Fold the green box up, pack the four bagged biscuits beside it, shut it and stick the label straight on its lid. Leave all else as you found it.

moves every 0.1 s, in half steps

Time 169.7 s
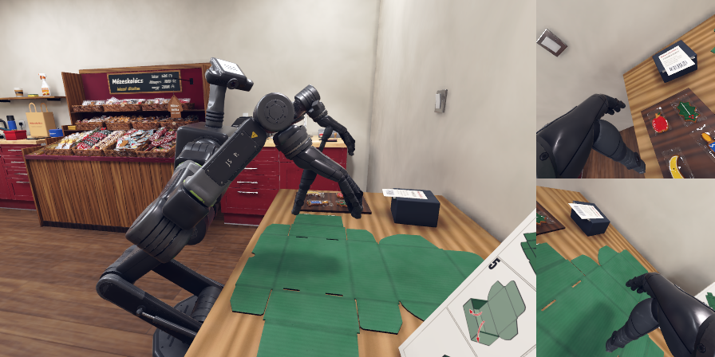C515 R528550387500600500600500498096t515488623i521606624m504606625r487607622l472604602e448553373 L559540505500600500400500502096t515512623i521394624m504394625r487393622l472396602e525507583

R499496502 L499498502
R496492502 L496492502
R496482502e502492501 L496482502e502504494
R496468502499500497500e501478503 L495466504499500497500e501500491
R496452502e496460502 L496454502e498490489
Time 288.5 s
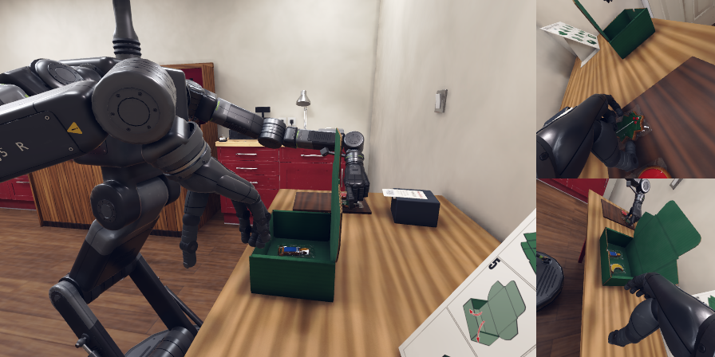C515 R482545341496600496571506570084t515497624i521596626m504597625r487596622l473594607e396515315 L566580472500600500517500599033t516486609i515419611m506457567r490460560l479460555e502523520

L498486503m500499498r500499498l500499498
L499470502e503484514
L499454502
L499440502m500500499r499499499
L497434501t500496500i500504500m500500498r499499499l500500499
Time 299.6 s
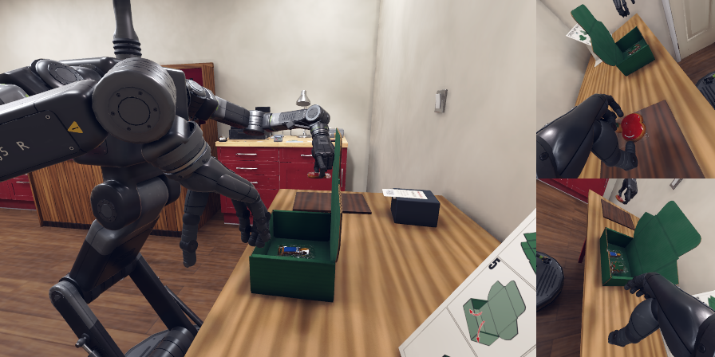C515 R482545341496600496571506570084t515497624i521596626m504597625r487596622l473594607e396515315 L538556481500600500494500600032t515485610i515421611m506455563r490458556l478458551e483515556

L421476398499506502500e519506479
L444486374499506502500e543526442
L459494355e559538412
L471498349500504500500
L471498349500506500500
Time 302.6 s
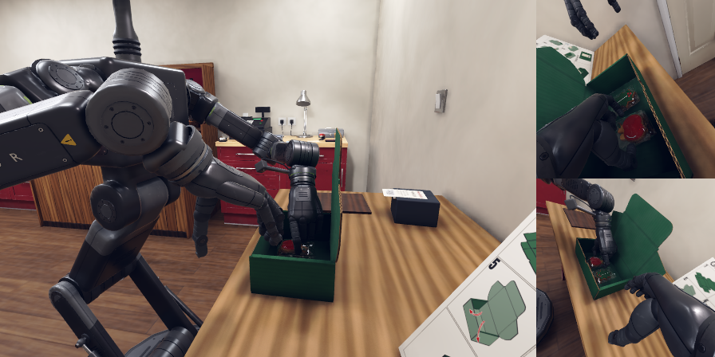C515 R487544345498598517590495544084t515497624i521596626m504597625r487596622l473594607e394516315 L514575397500600500505500600037t514488615i515418616m506455563r490458556l478458551e499534496

R514494514523534501500 L500390500i500495506m500502507r500501506l501503505
R514494514523534501500 L501384510499496502500i500496504m500501507r500501505l500501504
R514494514522536500500 L498406525499488504500m500500506l500500503
R514496514521536502500 L499442538498476506500r500500502l500500503
R515494517521534502500 L498468542496468509500t500501500r500500502l501500502
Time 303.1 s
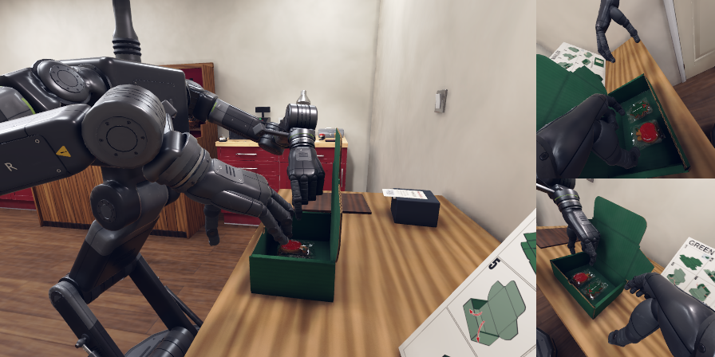C515 R491543348505593536598490514084t515497624i521596626m504597625r487596622l473594607e390517315 L514553400498600499497501600044t515493621i515412622m506457573r490459562l478460557e504526499

R513494516522534500500 L500484548497462512500r500500502
R514494514522534500500 L498486549497462512500m500500501r500500502l501500501
R514494514522534500500 L499484552497460512500r500500502
R516494515522534500500 L497484551495460511500
R512496515519530500500 L500482550495462511500t499500500l500501501
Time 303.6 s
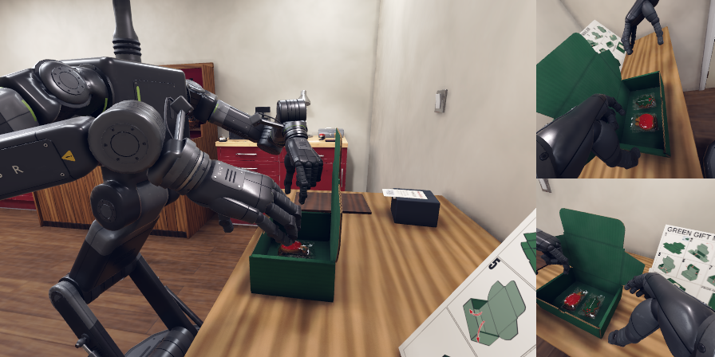C515 R496542352516585549598491484084t515497624i521596626m504597625r487596622l473594607e388518316 L514549412489599493464503593044t515494621i515412622m506457574r490459565l479460559e501528511

R508496513516524501500 L497484551495462511500
R504496508509514501500 L499482552497462512500
R501498503 L497482551497460512500e490496548
L499482552497462512500
L498486549495464511500
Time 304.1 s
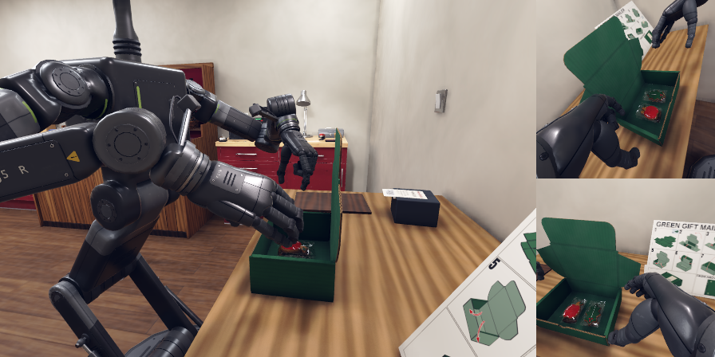C515 R497541354522582554596493472084t515497624i521596626m504597625r487596622l473594607e388519316 L514545422484598486438501578044t514494621i515412622m506457574r490459566l478461560e498528523

L500490533497476508500
hold
hold
L499498502500500500500
hold
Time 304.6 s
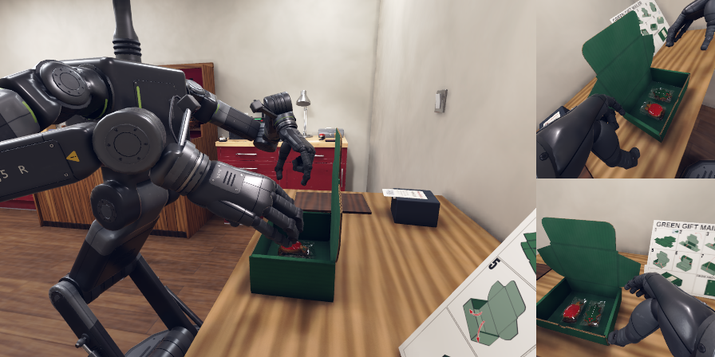C515 R497542353522582553596493472084t515497624i521596626m504597625r487596622l473594607e388519316 L513544427482597481428500569044t514494621i515412622m506457574r490459566l478461560e497528526

hold
hold
hold
R501498503 L501500503
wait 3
Lt500501500i500499500
Lt500505502i501494502m499499511r500500503l501500501
Lt501510503i503490503m498485535r499499525l502503513
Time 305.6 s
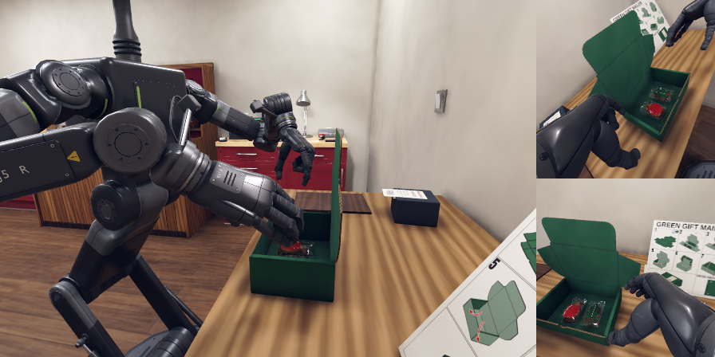C515 R497541354522582553596493472084t515497624i521596626m504597625r487596622l473594607e388519316 L513544428482597481428500569049t514497622i515408624m506457581r490460568l479461561e497528527

Lt504515502i505486502m498463547r497474551l499491537
Lt502513500i505489500m499443537r495445551l493460546
Lt499508499m500457517r498437529l491434527
Lm500474502r500464507l492447507
Lt499501500m500488499r502484498l499474496
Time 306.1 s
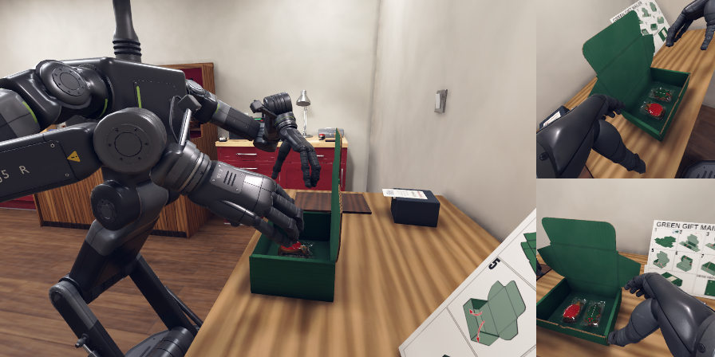C515 R497541354522582553596493472084t515497624i521596626m504597625r487596622l473594607e388519316 L513544428482597481428500569096t515512623i521395624m504401626r487401623l471405606e497528527

Lr501492499l501493497
Ll502495497 B500499500
B496492504
B490480512
B484466520
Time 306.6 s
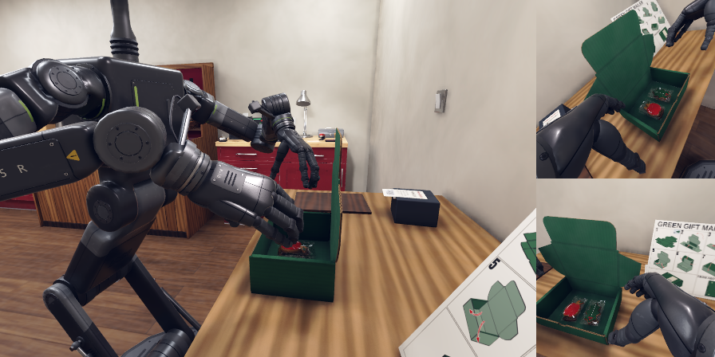C515 R496541353520582554596493474084t515497624i521596626m504597625r487596622l473594607e387519313 L511544427482596480426500567096t515512623i521395624m504394625r488393622l472396603e493528525

B479455526
L491496492 B476449528
B476449529
B479456526
B484466520
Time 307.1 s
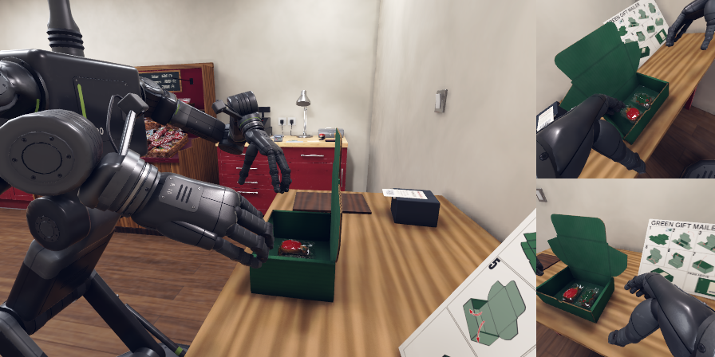C515 R485541339515581556598493484084t515497624i521596626m504597625r487596622l473594607e382519291 L492544414485597480420500560096t515512623i521395624m504394625r488393622l472396602e466528513

B490480512
hold
hold
hold
hold
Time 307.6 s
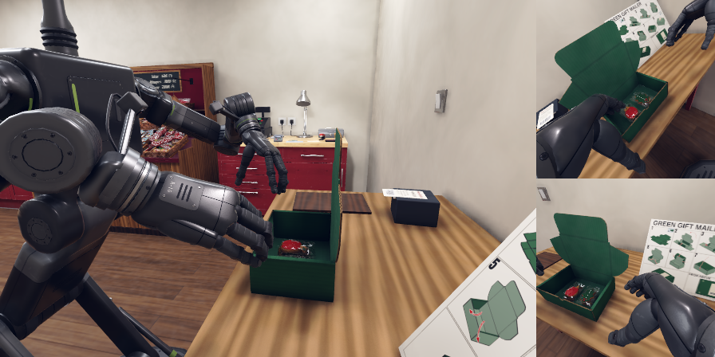C515 R485541340514582556599493485084t515497624i521596626m504597625r487596622l473594607e382520287 L491544415484596479419500559096t515512623i521395624m504394625r488393622l472396602e460528511

hold
hold
hold
hold
hold
